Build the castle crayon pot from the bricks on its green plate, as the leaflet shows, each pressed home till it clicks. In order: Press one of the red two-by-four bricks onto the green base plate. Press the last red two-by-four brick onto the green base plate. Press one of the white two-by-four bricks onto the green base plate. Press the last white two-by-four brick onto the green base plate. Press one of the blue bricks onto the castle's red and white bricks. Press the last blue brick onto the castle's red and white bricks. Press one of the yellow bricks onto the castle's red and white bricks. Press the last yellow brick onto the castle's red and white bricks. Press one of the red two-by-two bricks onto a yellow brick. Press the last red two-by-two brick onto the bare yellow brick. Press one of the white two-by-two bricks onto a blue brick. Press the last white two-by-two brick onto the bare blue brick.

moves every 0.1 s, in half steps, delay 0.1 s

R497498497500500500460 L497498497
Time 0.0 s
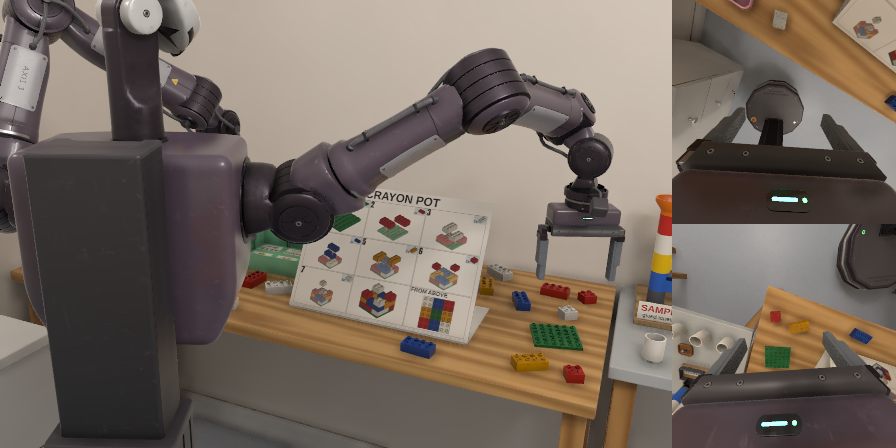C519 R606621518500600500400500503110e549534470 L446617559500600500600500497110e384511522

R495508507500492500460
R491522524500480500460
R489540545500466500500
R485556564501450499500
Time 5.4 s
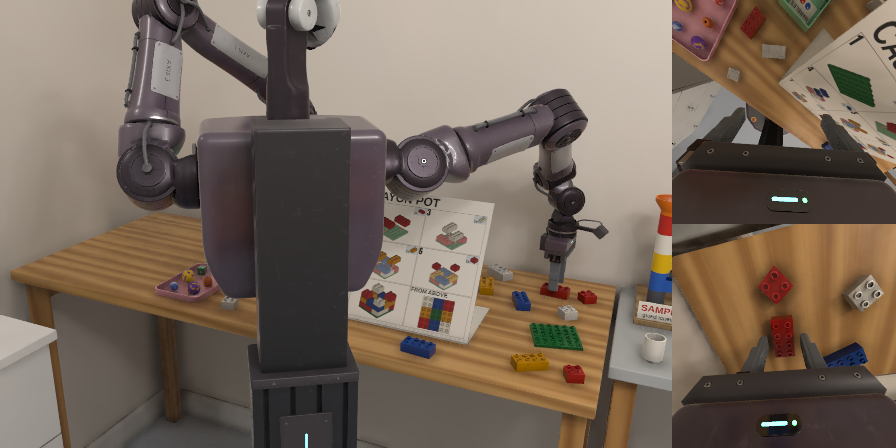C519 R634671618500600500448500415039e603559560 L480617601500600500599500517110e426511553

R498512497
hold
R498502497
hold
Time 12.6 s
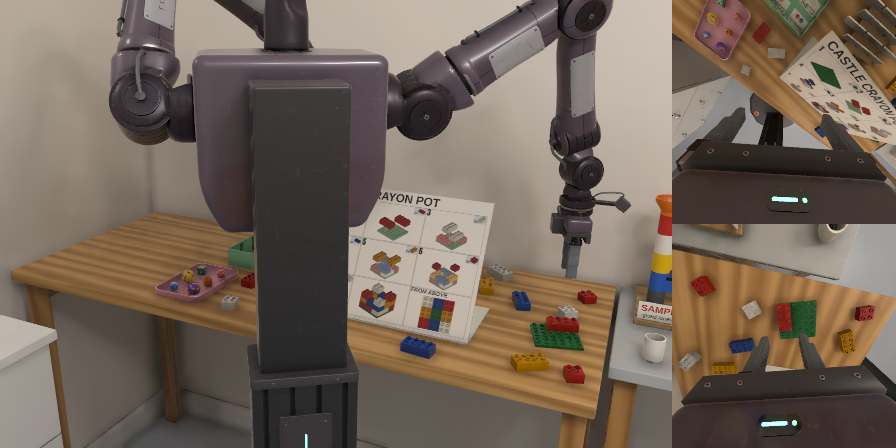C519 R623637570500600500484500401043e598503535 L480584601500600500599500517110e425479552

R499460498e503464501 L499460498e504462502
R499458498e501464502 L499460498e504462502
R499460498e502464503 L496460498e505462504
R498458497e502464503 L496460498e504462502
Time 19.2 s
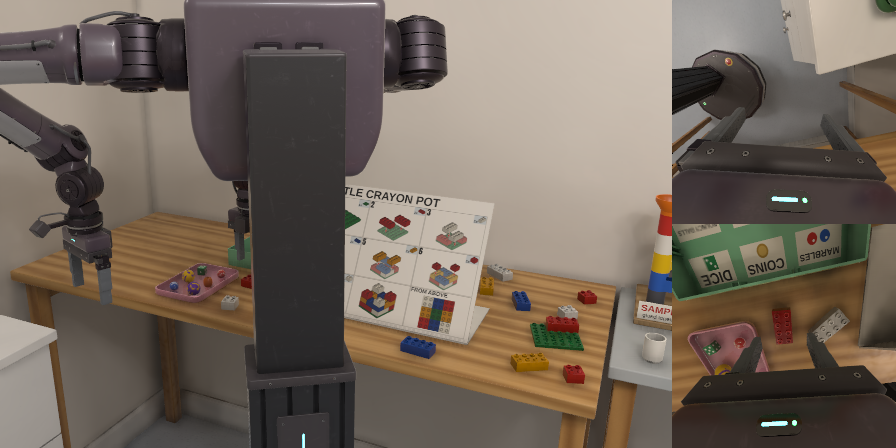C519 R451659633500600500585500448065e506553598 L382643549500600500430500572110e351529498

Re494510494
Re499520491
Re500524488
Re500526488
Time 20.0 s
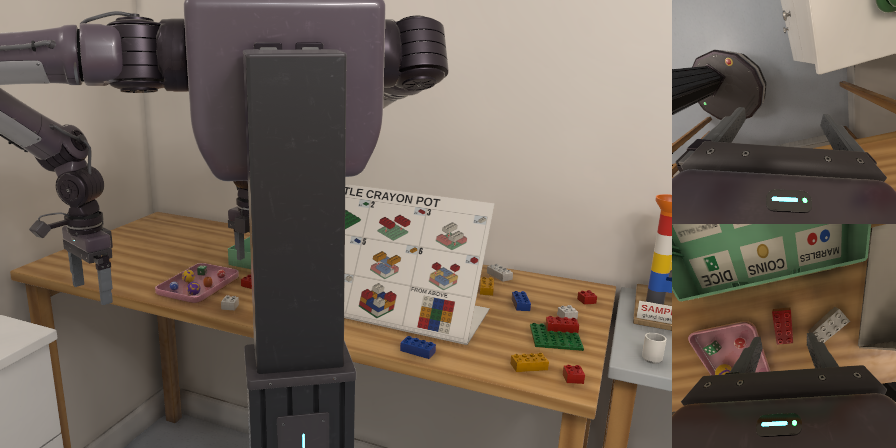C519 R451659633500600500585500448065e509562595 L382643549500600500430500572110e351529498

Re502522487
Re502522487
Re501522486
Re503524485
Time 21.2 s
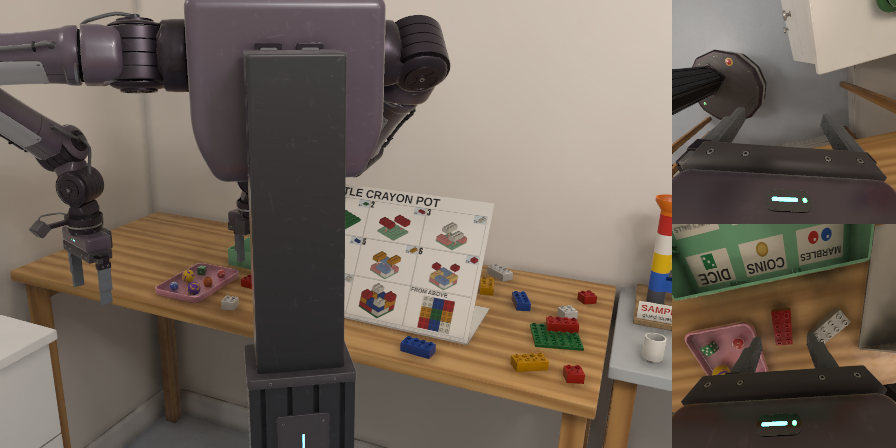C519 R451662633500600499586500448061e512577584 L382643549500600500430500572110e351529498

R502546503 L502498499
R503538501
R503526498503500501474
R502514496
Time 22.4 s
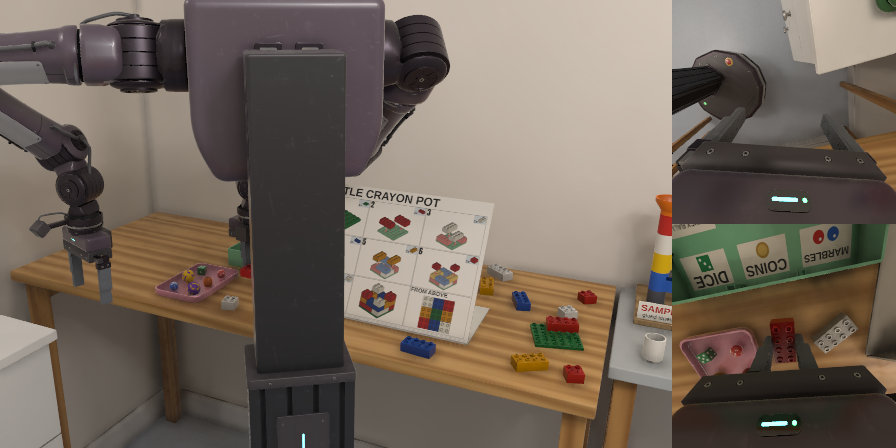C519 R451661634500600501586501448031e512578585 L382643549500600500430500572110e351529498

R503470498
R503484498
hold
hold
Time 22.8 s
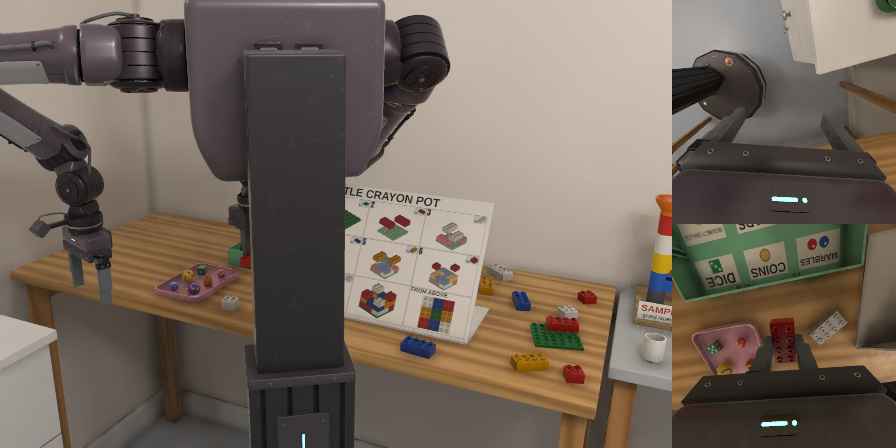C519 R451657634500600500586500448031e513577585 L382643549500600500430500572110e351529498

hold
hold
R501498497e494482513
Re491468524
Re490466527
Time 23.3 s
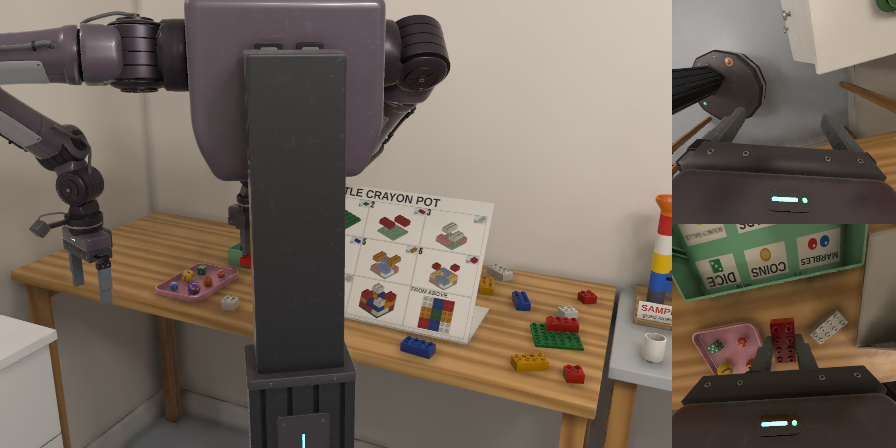C519 R451657634500600501586500448031e512574587 L382643549500600500430500572110e351529498

Re490468522
Re489468520
Re486466520
Re486468515
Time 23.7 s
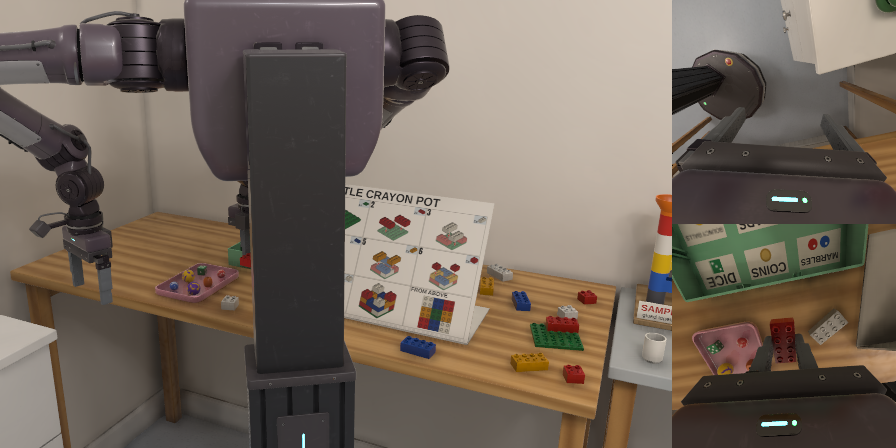C519 R451657634500600501586500448031e511568592 L382643549500600500430500572110e351529498

Re485470514
Re484472512
Re484474509
Re484472509
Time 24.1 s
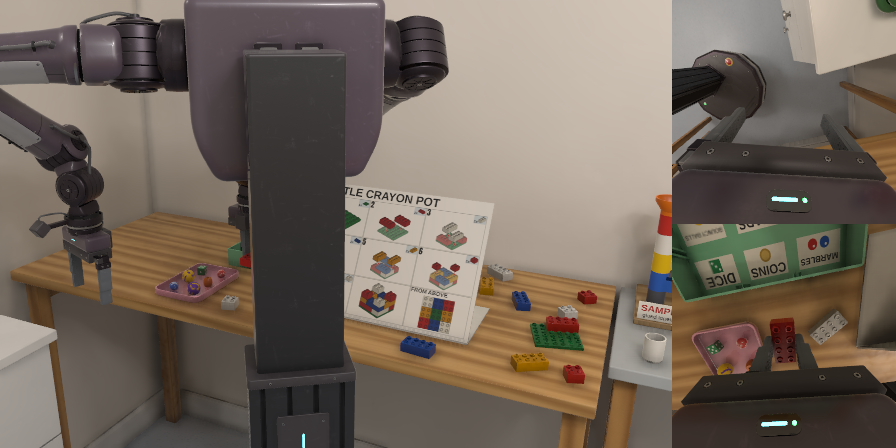C519 R451657634500600500586500448031e509562595 L382643549500600500430500572110e351529498

Re484474509
Re485474506
Re484474505
Re486476504
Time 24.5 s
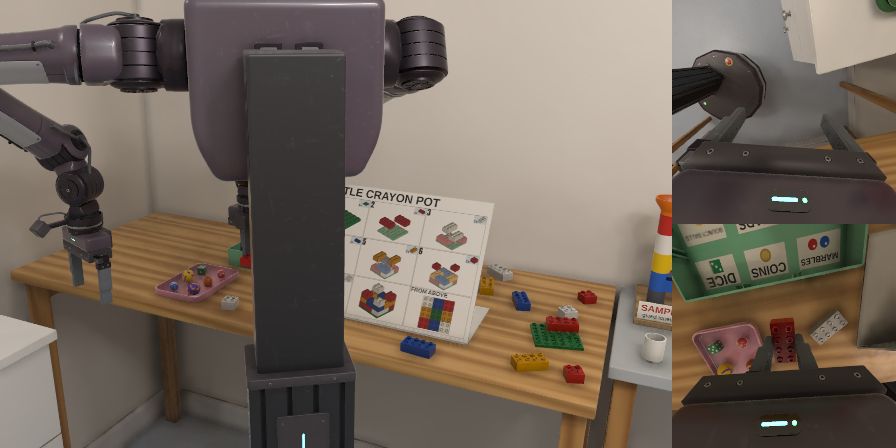C519 R451657634500600500586500448031e508556597 L382643549500600500430500572110e351529498

hold
hold
hold
R508496474498502501500
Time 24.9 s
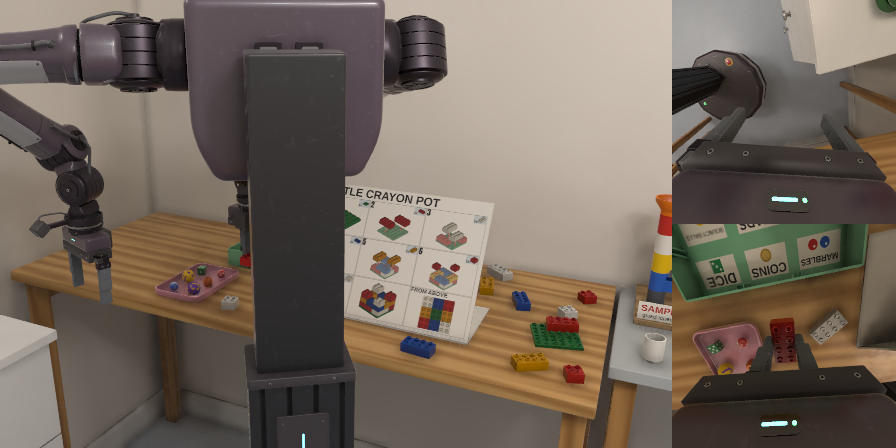C519 R451657634500600501586500448031e507555598 L382643549500600500430500572110e351529498

R511492447498504501500
R517486423500506500500
R519482403500508500500e557504515
R522480395500508500500
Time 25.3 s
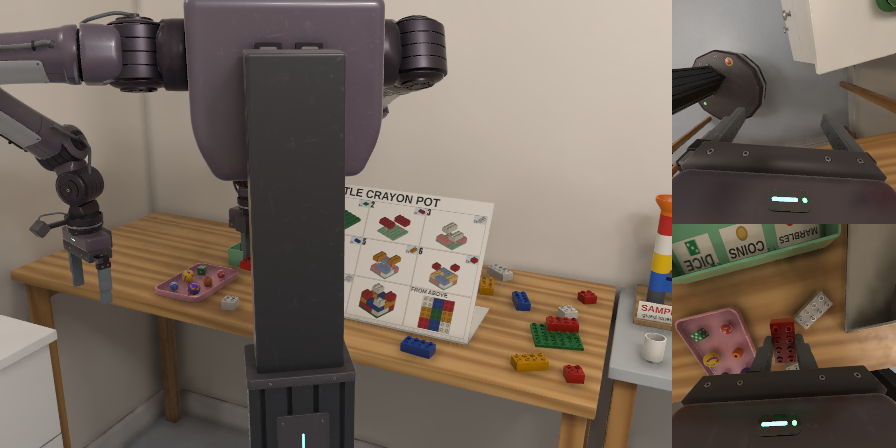C519 R454655618499600500583501444031e520556602 L382643549500600500430500572110e351529498

R522480392499506498500
R529484395499506498500
R538486399500508500500e533496504
R552486402498508501500e532478511
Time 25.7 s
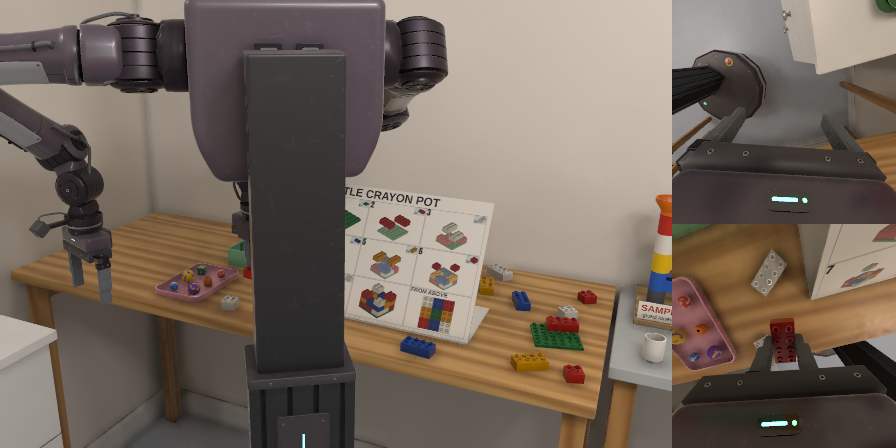C519 R460651595500600501580501440031e529557602 L382643549500600500430500572110e351529498

R566486410498508501500e537478511
R576490420497518499500e549494504
R586494429499528498500e567516491
R596496442499532498500e582520482
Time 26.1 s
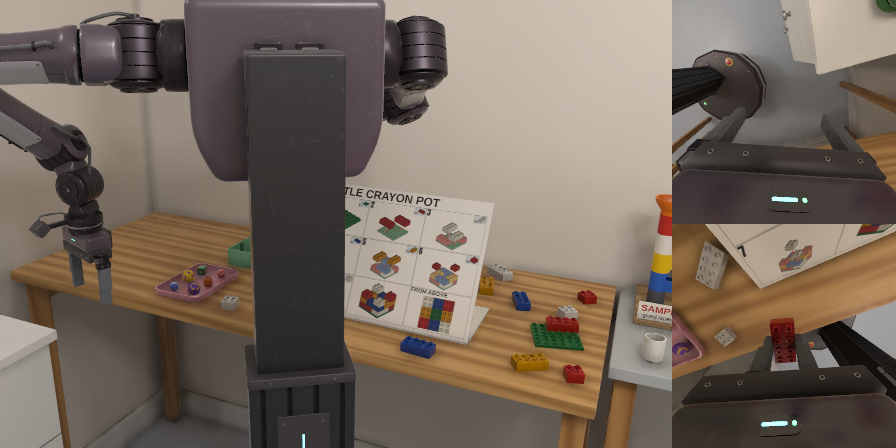C519 R476649577500600500570501429031e542556603 L382643549500600500430500572110e351529498

R600498453500530500500
R603500458500528500500
R605500461499526498500
R604500464500524500500
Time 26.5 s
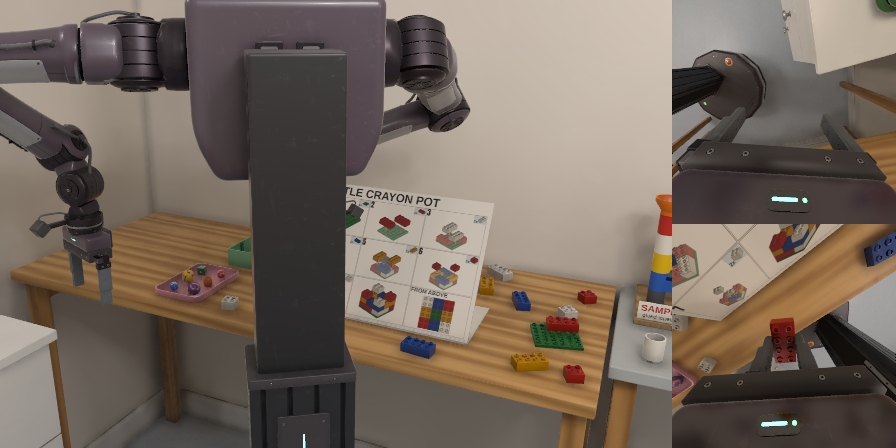C519 R499648568500600500553500415031e564557597 L382643549500600500430500572110e351529499

R604500467500524500500
R604500464500524500500e612464434
R606500463500524500500
R605498466500526500500
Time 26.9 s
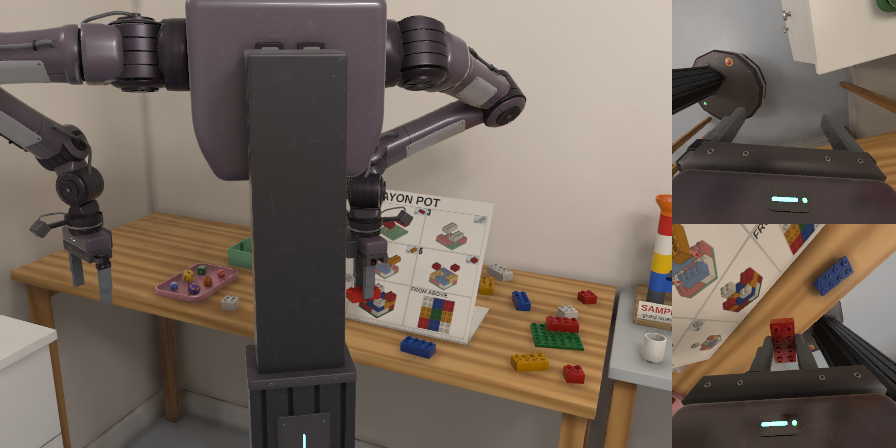C519 R525648559500600500534500406031e589549581 L382643549500600500430500572110e351529498

R605498466500526500500
R604500464500526500500
R604500464500526500500
R606500468500526500500
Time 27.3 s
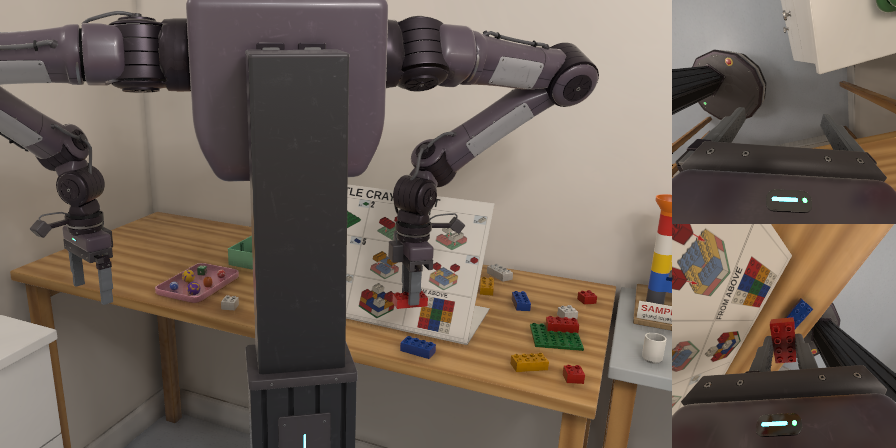C519 R545648553500600500516500401031e608533550 L383643549500600500430500572110e351529498

R607500469500528500500e513414388
R608502474502532499500
R609504480502532499500
R609508487500520500500
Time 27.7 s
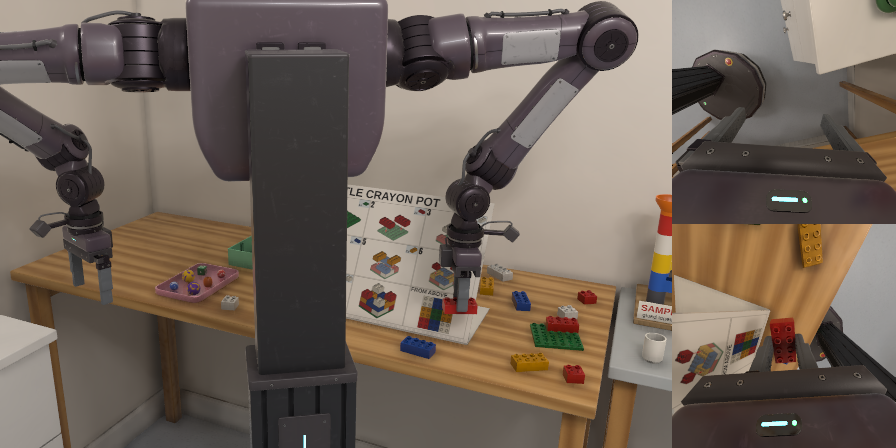C519 R572649547500600500491500400031e609516529 L382643549500600500430500572110e351529499

R608510494e491470466
R608512506e494486478
R605516517e499500494
R601518526e503508505
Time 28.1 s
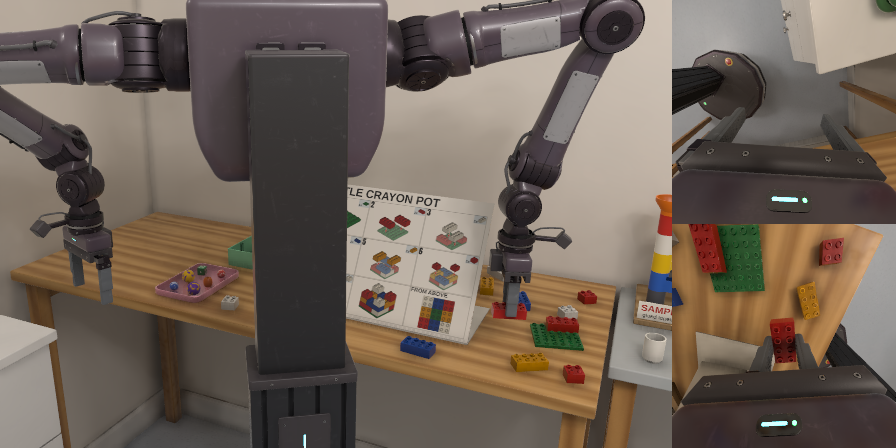C519 R593652548500600500490500400031e608512524 L383643549500600500430500572110e351529499

R596522534502502499500
R581530531502506499500
R562536522499508498500
R534534510499508498500
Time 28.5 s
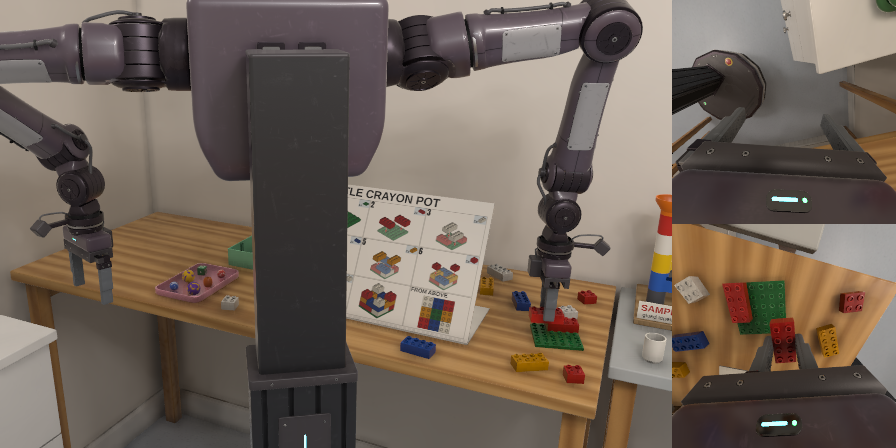C519 R611659555500600500486500401031e610517530 L383643549500600500430500572110e351529499

R511526503502508499500
R502512499
hold
hold
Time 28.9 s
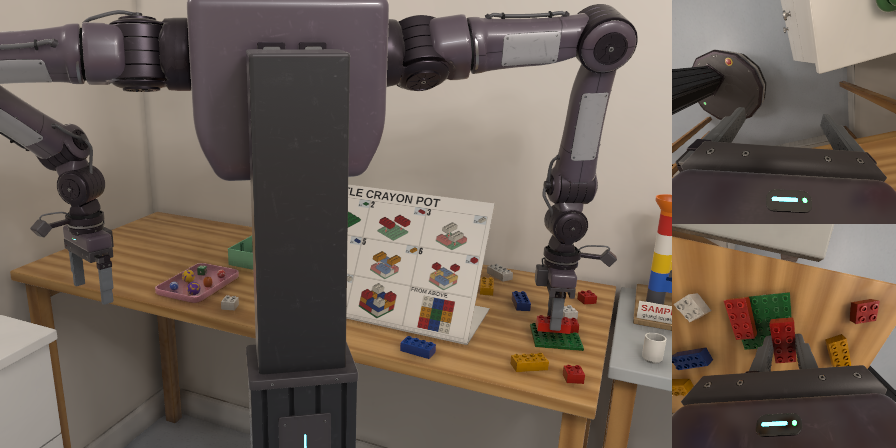C519 R613662556500600501483501401031e610520533 L383643549500600500430500572110e351529499

hold
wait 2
R497500499
R495500499
R496500498
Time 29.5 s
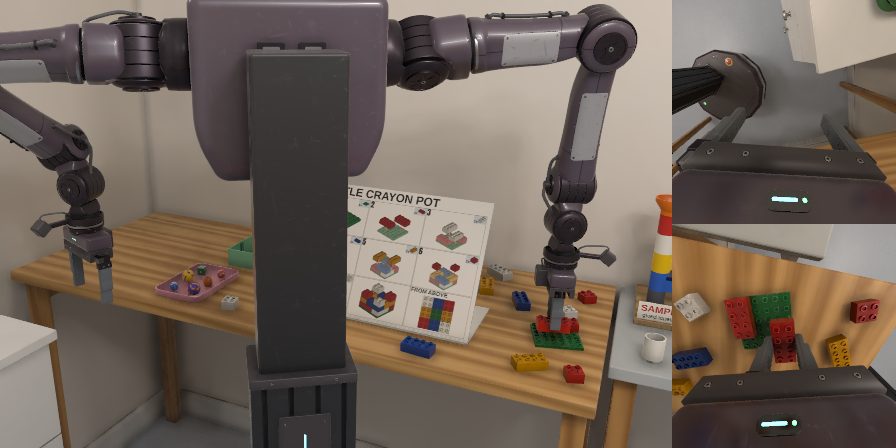C519 R612662556500600501483501401031e610520534 L383643549500600500430500572110e351529499

hold
hold
R502512499
R503524501500498500500
R501526502
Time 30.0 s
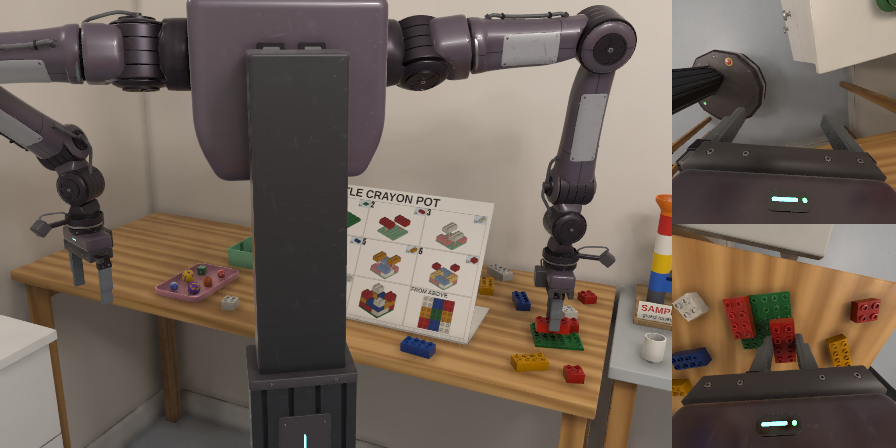C519 R612664556500600501483501401031e610523536 L383643549500600500430500572110e351529499

R499522498
R499514498
R501510497
hold
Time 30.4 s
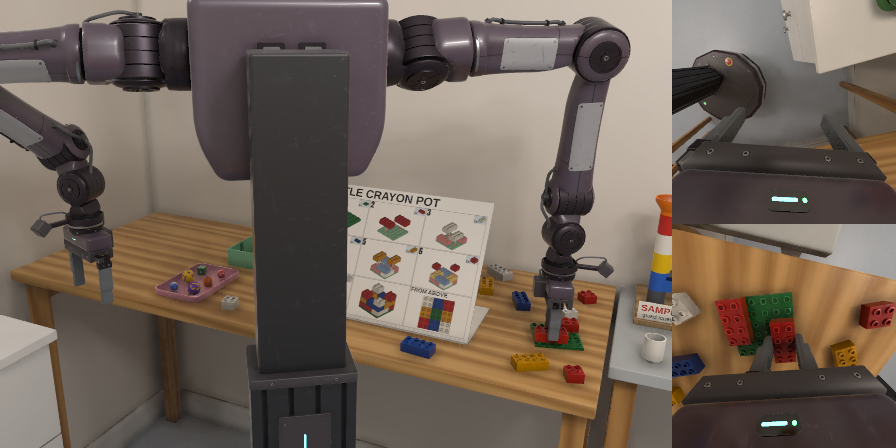C519 R612669556500600501484501401031e610525540 L383643549500600500430500572110e351529499

hold
hold
R500500496
R500496493
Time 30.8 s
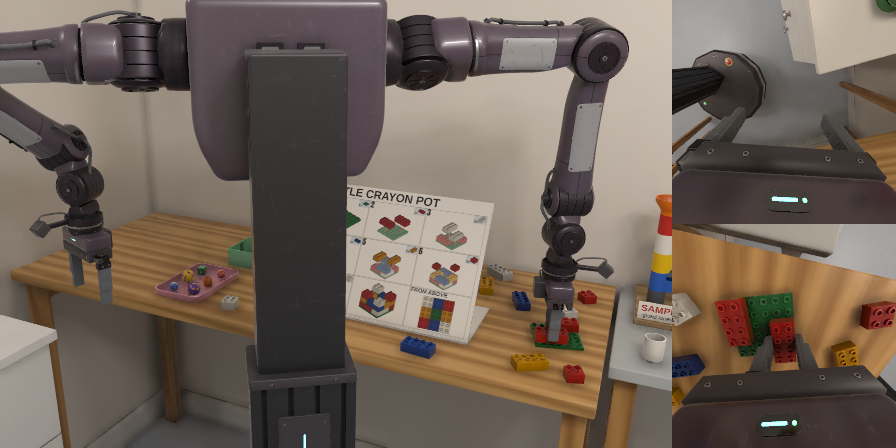C519 R613669556500600501484501401031e610525540 L382643549500600500430500572110e351529499

hold
R499500498
R499504498
R499504498
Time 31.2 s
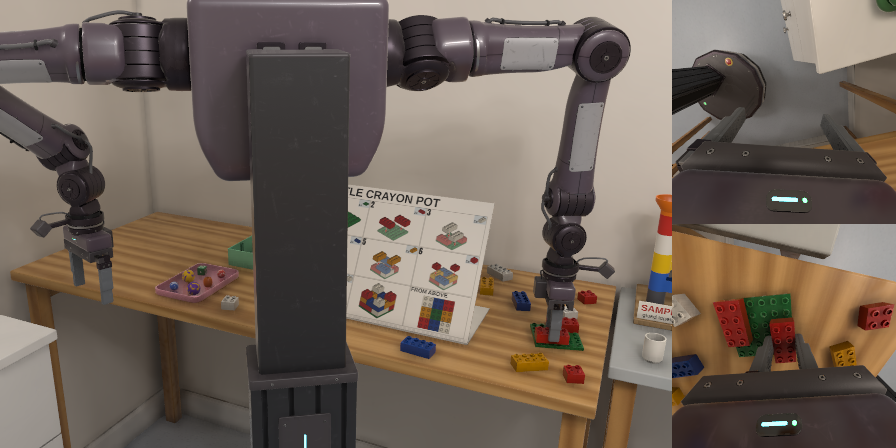C519 R613669556500600501484501401031e610525540 L383643549500600500430500572110e351529499

hold
hold
R500500500
R500496500
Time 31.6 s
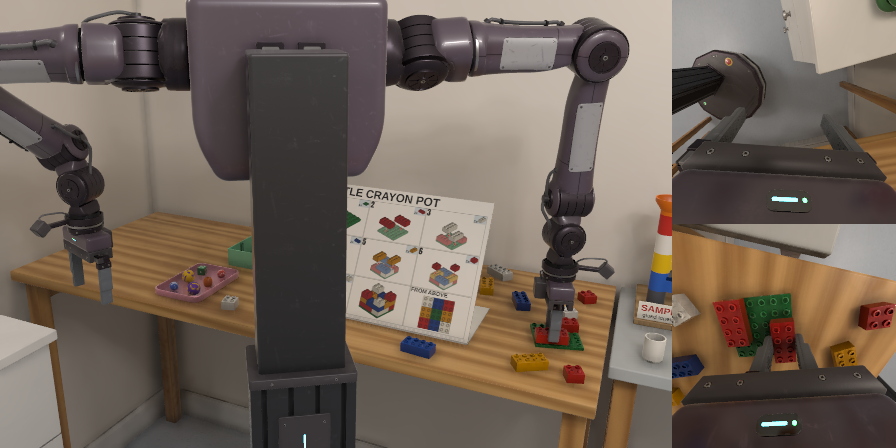C519 R613669556500600501484501401031e610525540 L383643549500600500430500572110e351529499

hold
R499500498
R499504498
R499504498
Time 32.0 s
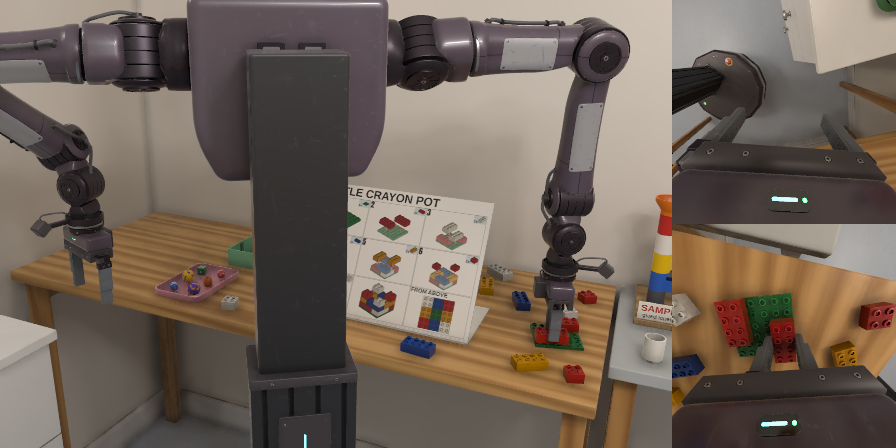C519 R613669556500600501484501401031e610525540 L383643549500600500430500572110e351529499

hold
hold
R499506498
R499512498
R499516498
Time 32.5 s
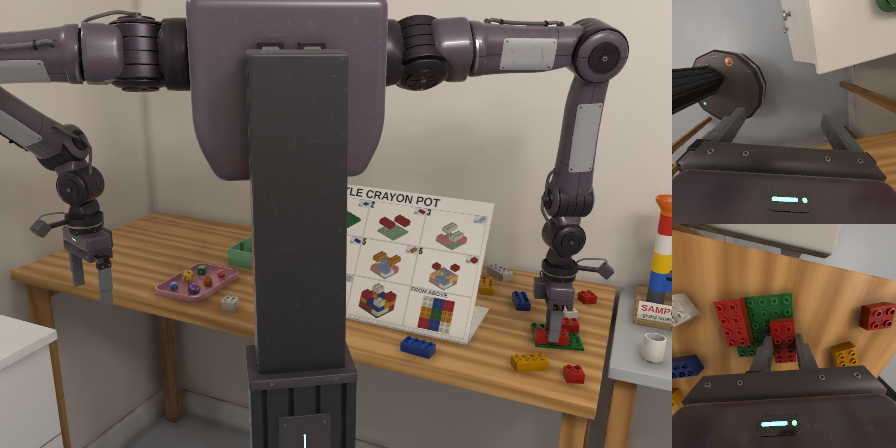C519 R613669556501600501484501401031e610526540 L382643549500600500430500572110e351529499

R499518498
R499516498
hold
hold
R499508498499500503510
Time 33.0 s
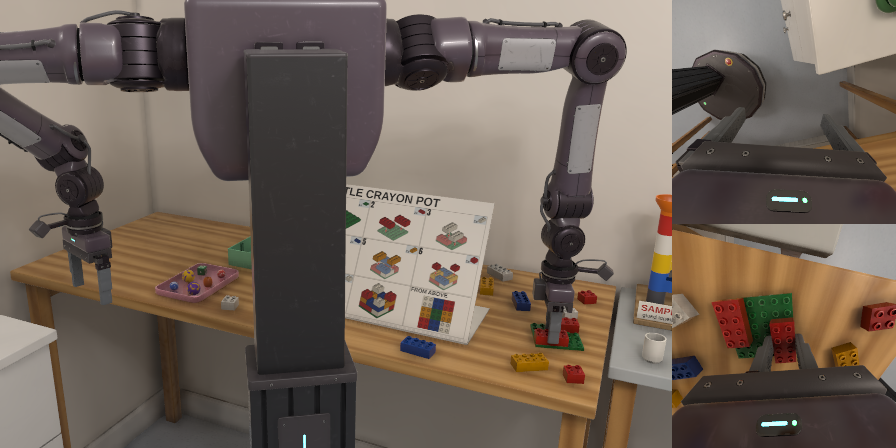C519 R613670556501600501484501401031e610526541 L382643549500600500430500572110e351529499

R499502498499500503512
R499500498
hold
hold
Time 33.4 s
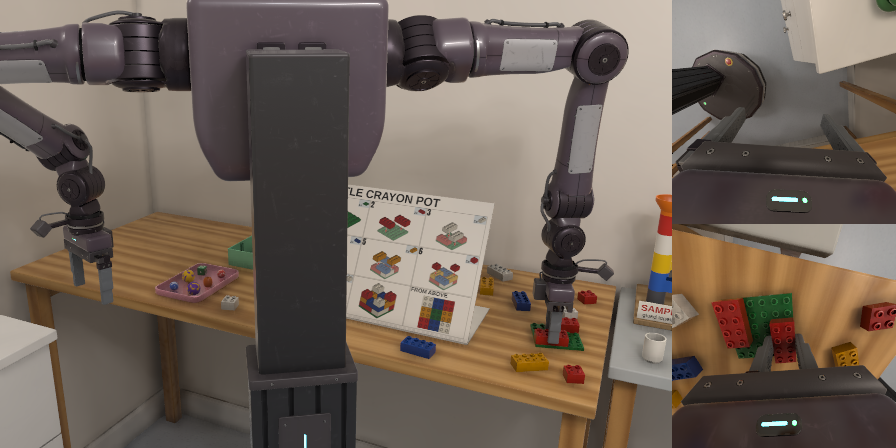C519 R613670556500600500484500401039e610526541 L383643549500600500430500572110e351529499

hold
hold
R499494498e500494504 Le500502500
R499478498
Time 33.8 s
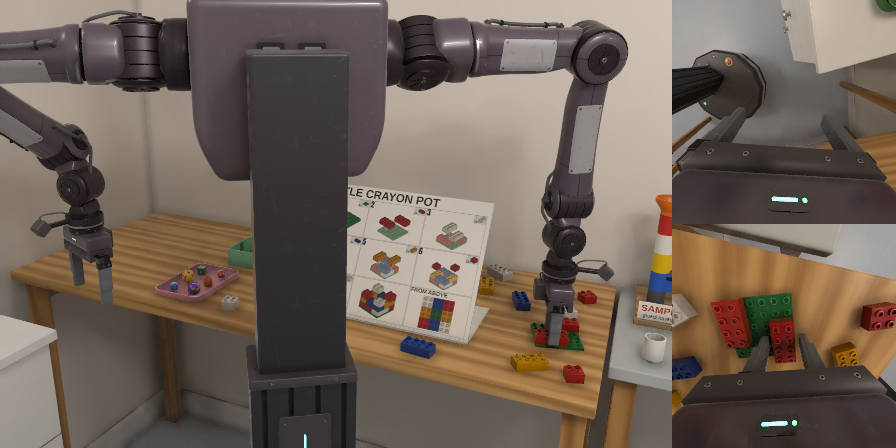C519 R612669556500600500484500401043e610526541 L383643549500600500430500572110e351529499

R500458500500498500522
R498446517502492499500
R498446532502484499500
R497466550500464500500
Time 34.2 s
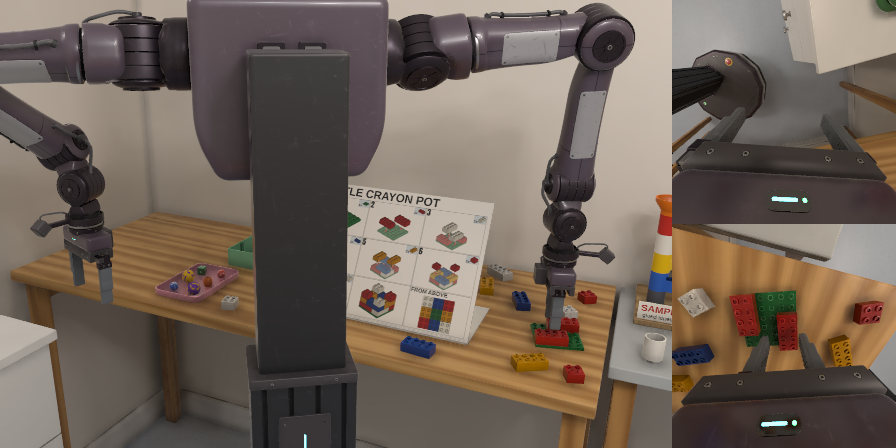C519 R612659560500600501490501400043e610518534 L383643549500600500430500572110e351529499

R496488565498446501500
R497500574500440500500
R498502580500440500500
R498502583500440500500
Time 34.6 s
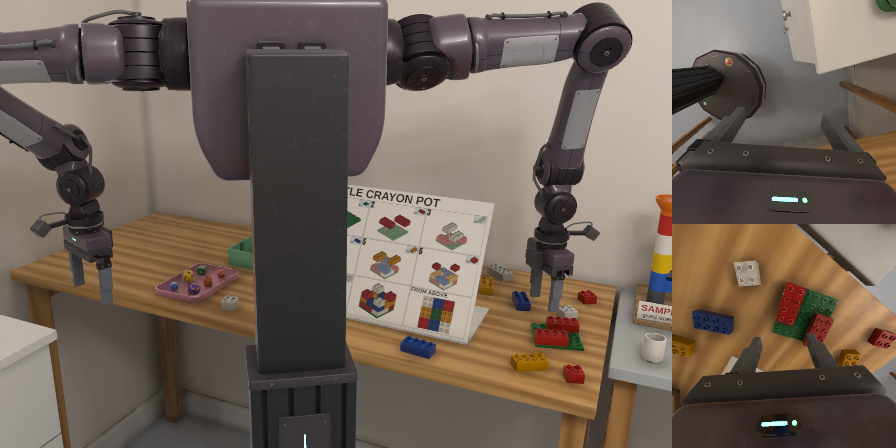C519 R612658576500600500534500406065e610522540 L383643549500600499430500572110e351529499

R498500583500440500500
R497500581500440500500
R497500581502438499500
R497500581502438499500
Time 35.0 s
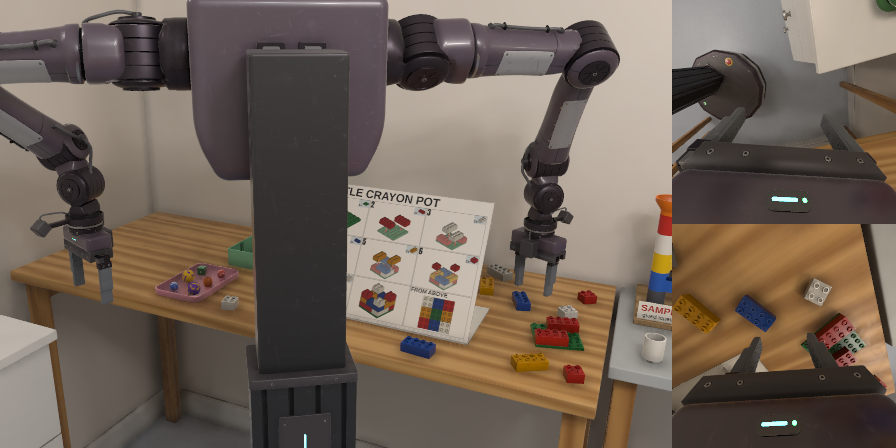C519 R611658597500600500577500436065e609529548 L383643549500600500430500572110e351529498

R495500582500440500500
R495500582500440500500
R498500583500438500500
R498500583502438499500
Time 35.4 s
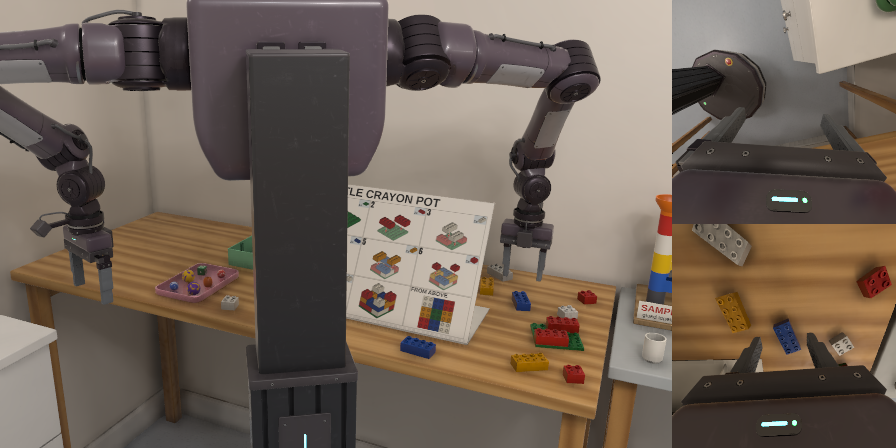C519 R611659614499600500596501473065e605538559 L383643549500600500430500572110e351529498

R498500583502440499500
R498500580500440500500e457528574
R496500579500440500500
R496498572502446499500
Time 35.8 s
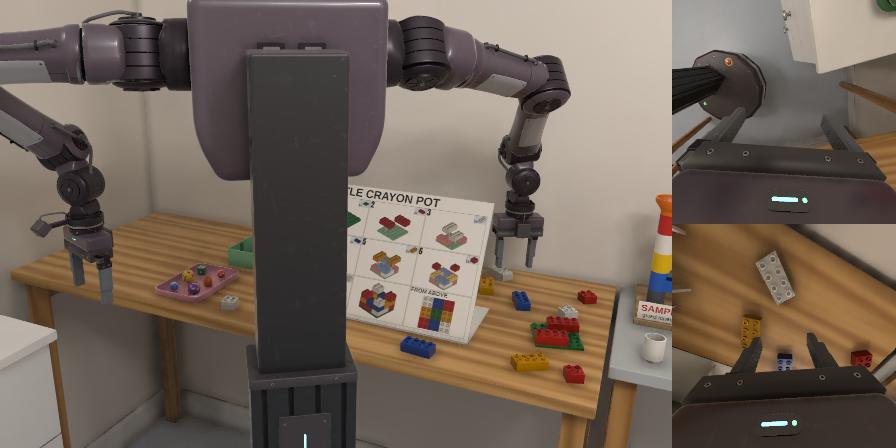C519 R610659635499600500597501524065e596545574 L383643549500600500430500572110e351529498

R498500557502456499500
R500498539502470499500
R499498522501482497500
R500498507499492498500
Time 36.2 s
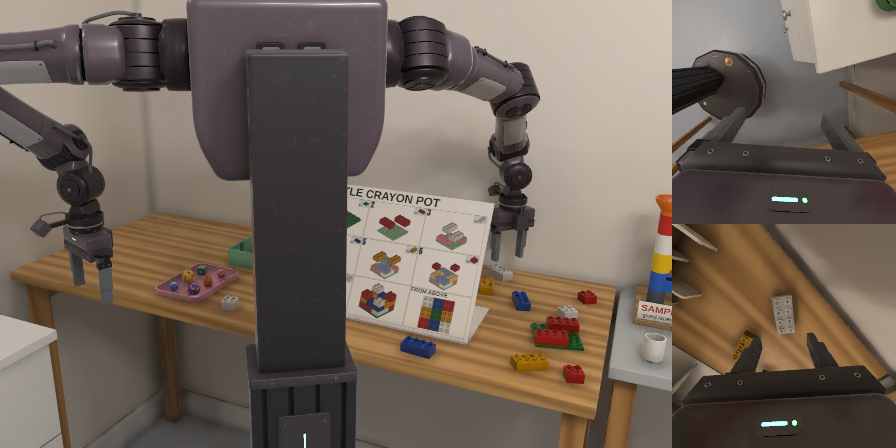C519 R610659642500600500590500543065e587548584 L383643549500600500430500572110e351529498

R500498500500498500500
hold
hold
hold
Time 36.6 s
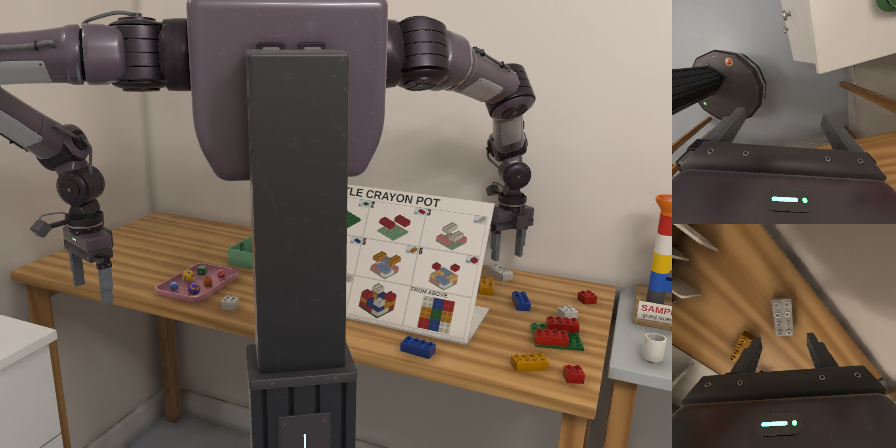C519 R610659643500600500590500544065e587548584 L383643549500600500430500572110e351529498

hold
R498496497
hold
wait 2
R499516498500500500482
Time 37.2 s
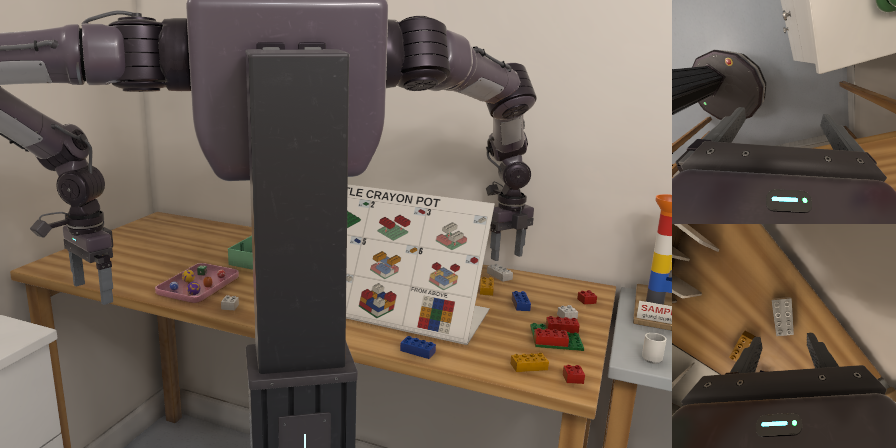C519 R610659643500600500590500544065e587548584 L383643549500600500430500572110e351529498

R498536501
R498546501
R498546501
R499536498
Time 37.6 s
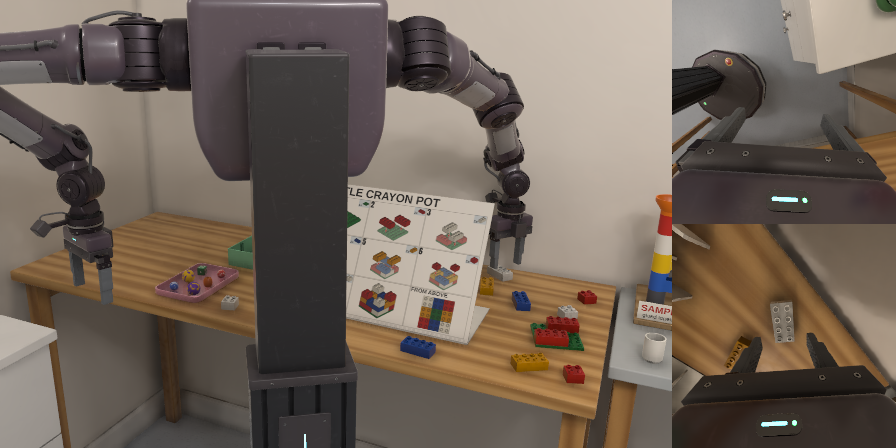C519 R610667643499600499590501544051e576558589 L383643549500600500430500572110e351529498

R499522498502500499474
R501508497e488512500
R498502497e502498499
hold
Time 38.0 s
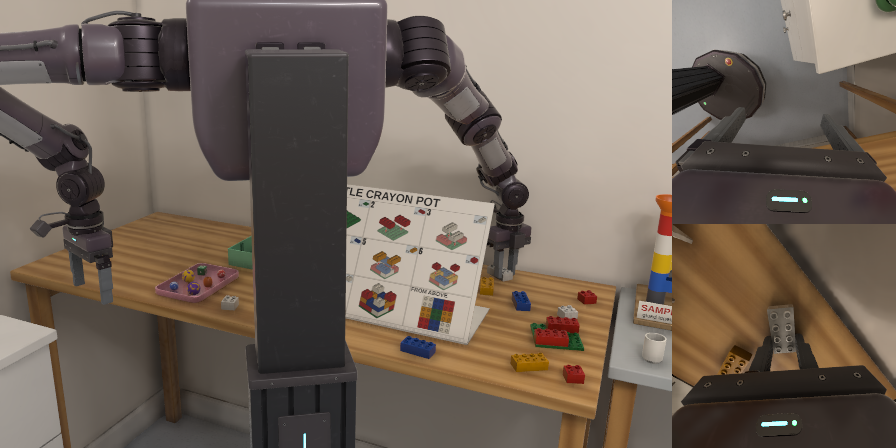C519 R610672644500600500590500543031e573561589 L382643549500600500430500572110e351529498

hold
hold
R500480496
R500456493
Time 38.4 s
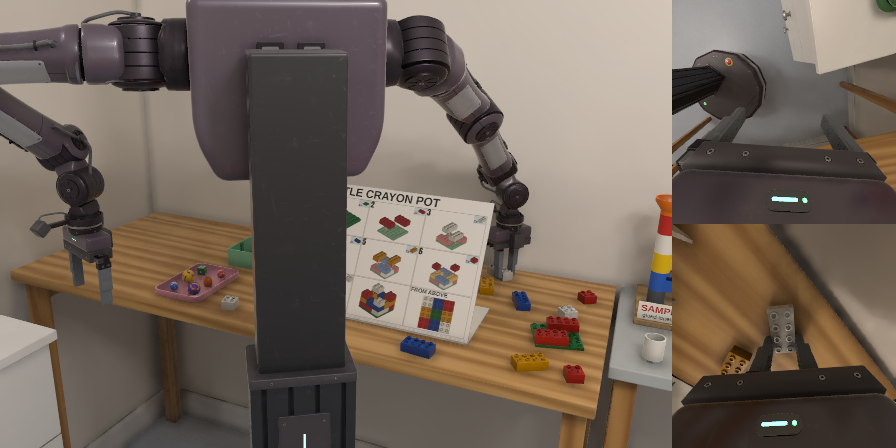C519 R610671643500600500590500544031e575559589 L382643549500600499430500572110e351529498

R501432481
R496418470e587434447
R498430445499508503500
R497454416499520503500
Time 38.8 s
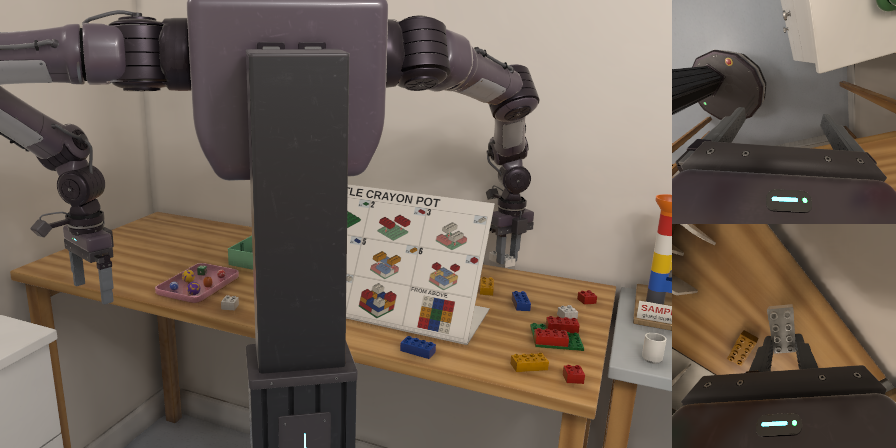C519 R610657639500600501590500543031e595544576 L383643549500600500430500572110e351529498

R497478397500524500500
R497492393500522500500
R496498391499522503500
R498500390498522501500
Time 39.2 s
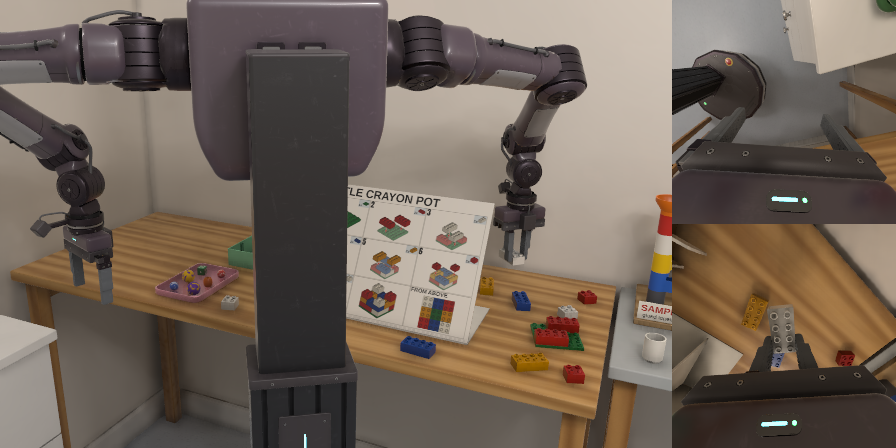C519 R610652617500600500596500527031e606535557 L383643549500600500430500572110e351529498

R498500390498522501500
R498500390500522500500
R499498392500522500500
R498498390501520502500e505460446
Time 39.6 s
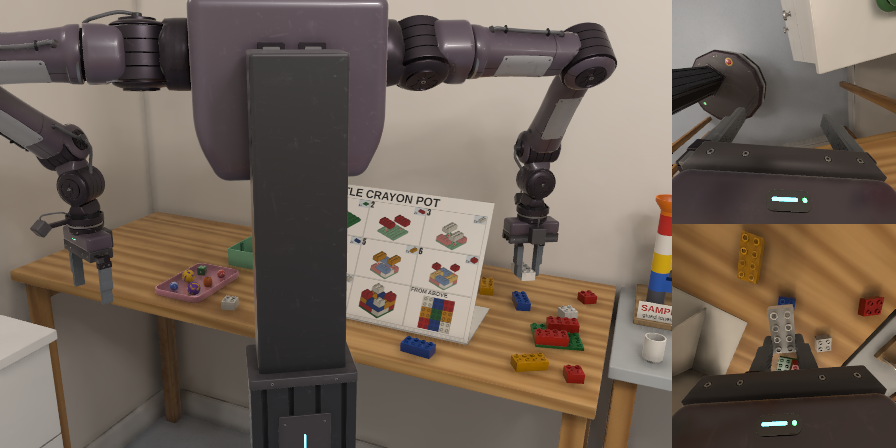C519 R610653590500600500600500507031e610524543 L383643549500600500430500572110e351529498

R499500392501522502500e502464443
R498502394500524500500
R498518413498522501500
R499540443500518500500
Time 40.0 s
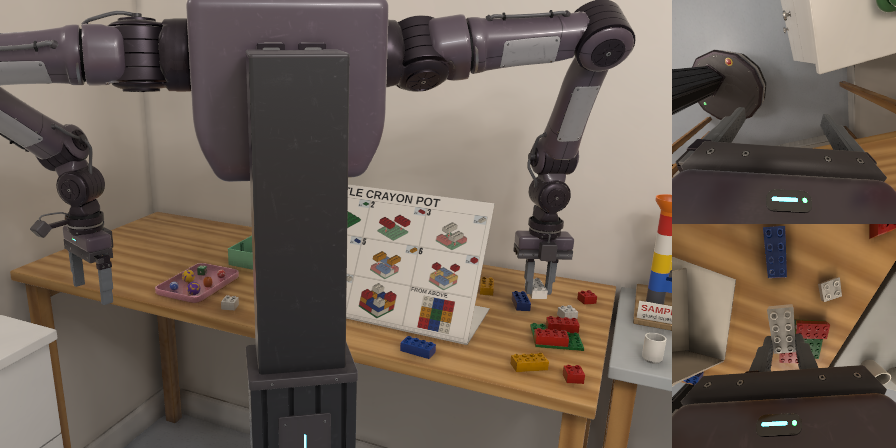C519 R609654567500600500599500490031e610518533 L383643549500600500430500572110e351529498

R500546472500512500500
R501534490500506500500
R501518497
R499506498500502500500
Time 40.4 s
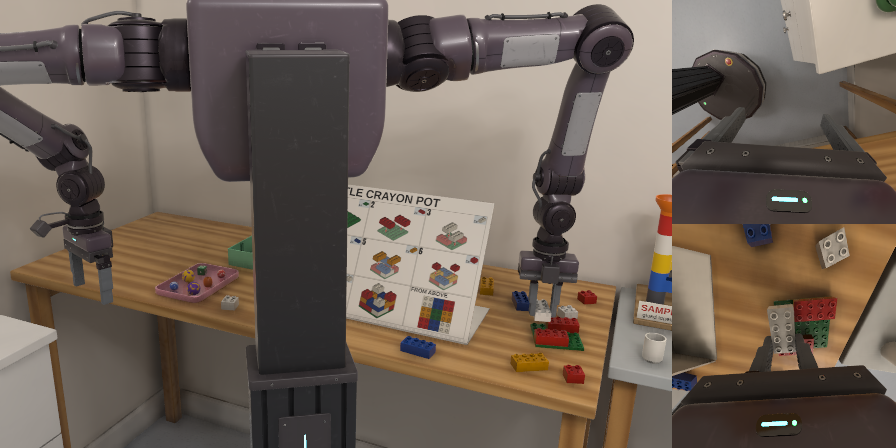C519 R609662564499600500599501484031e610522538 L383643550500600499430500572110e351529498

hold
hold
hold
R500498500
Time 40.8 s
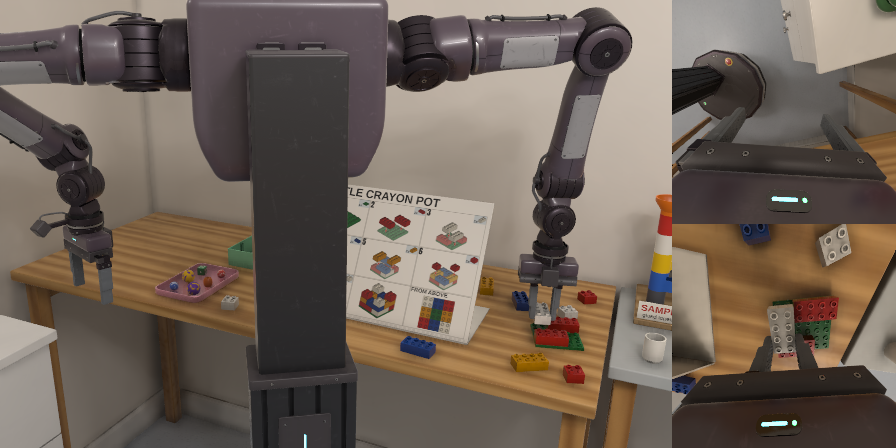C519 R609662564499600500599501483031e610522538 L383643549500600500430500572110e351529498

R501498502
R501498502
hold
hold
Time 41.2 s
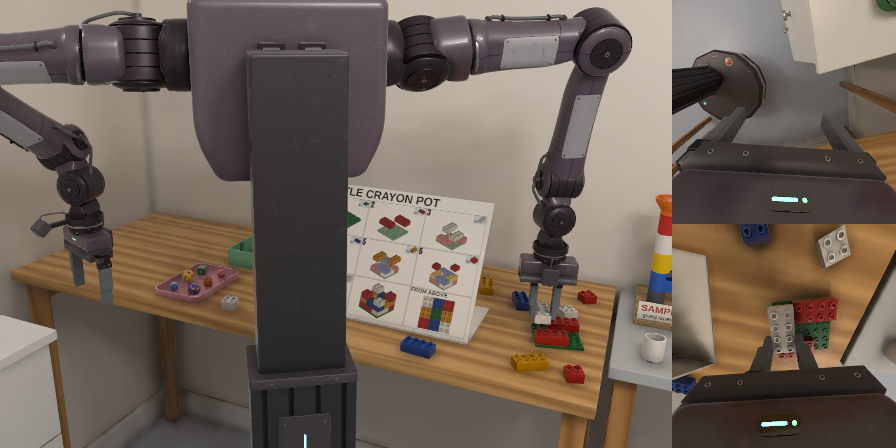C519 R610662564499600500599501483031e610522538 L383643549500600500430500572110e351529498

R500512500
R500524500
R500524496
R503518494
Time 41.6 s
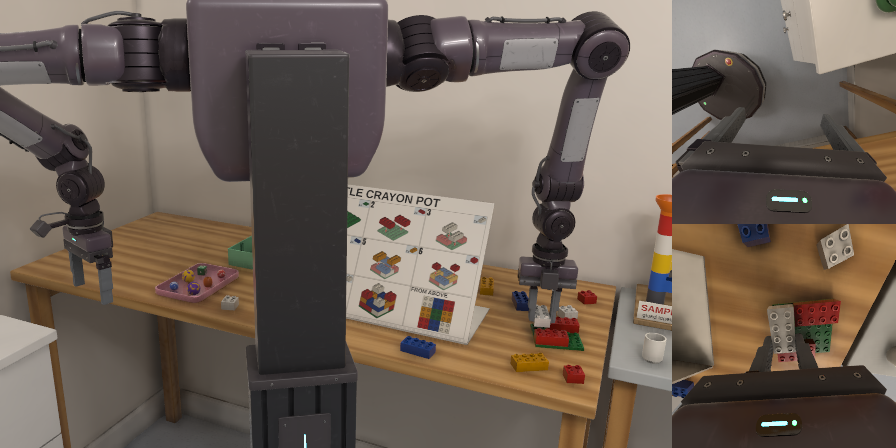C519 R610666565499600500599501483031e610525541 L383643549500600500430500572110e351529498

R501514495
R500512496
R501508497
R499508498
